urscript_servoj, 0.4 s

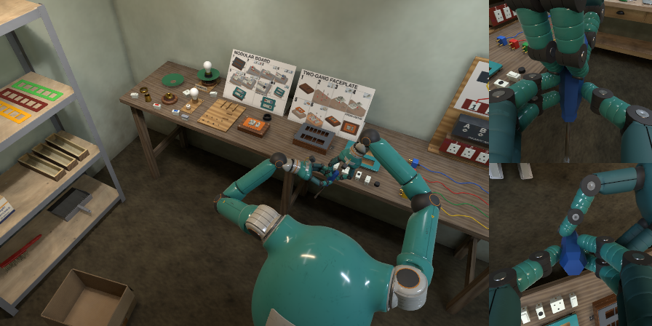R joints 107 23 -51 76 100 -95 -9, 443 125 1076, -15 33 -93, 7 94 32, 16, tips 0 -18 145, 12 15 146, -12 16 147. L joints 28 53 6 128 96 -61 67, 437 144 1045, 38 -86 -34, -92 -40 0, 20, tips 0 19 145, 12 -18 146, -12 -18 146. Torso joints 450. Base. Camera -562 -53 2171, 58 36 -73, 52 -85 0
servoj([1.8705, 0.4045, -0.8980, 1.3325, 1.7387, -1.6597, -0.1605]) # right
rq_move(223) # right
set_thumb([0.000, -0.018, 0.145]) # right
set_index([0.012, 0.015, 0.146]) # right
set_middle([-0.012, 0.016, 0.147]) # right
servoj([0.4974, 0.9254, 0.1101, 2.2374, 1.6717, -1.0575, 1.1611]) # left
rq_move(215) # left
set_thumb([0.000, 0.019, 0.145]) # left
set_index([0.012, -0.018, 0.146]) # left
set_middle([-0.012, -0.018, 0.146]) # left
set_torso([0.450])
set_base([0.000, 0.000, 0.0000])

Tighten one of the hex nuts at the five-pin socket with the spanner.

servoj([1.8720, 0.4018, -0.8990, 1.3278, 1.7385, -1.6604, -0.1621]) # right
rq_move(253) # right
set_thumb([0.000, -0.009, 0.142]) # right
set_index([0.012, 0.010, 0.144]) # right
set_middle([-0.012, 0.009, 0.144]) # right
servoj([0.4960, 0.9253, 0.1118, 2.2353, 1.6747, -1.0585, 1.1573]) # left
rq_move(245) # left
set_thumb([0.000, -0.001, 0.136]) # left
set_index([0.012, -0.002, 0.140]) # left
set_middle([-0.012, -0.002, 0.139]) # left
set_base([0.009, 0.021, 0.0017])
